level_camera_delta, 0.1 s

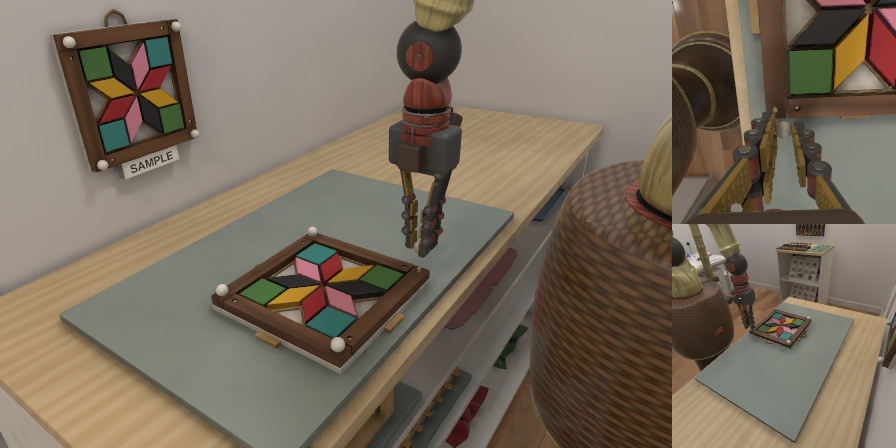R 114 385 679, 0 100 1, -80 -1 59, 16. Base. Camera 477, -2 46 89, 100 4 0

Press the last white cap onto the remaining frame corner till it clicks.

R498511485499500500484 B500500500
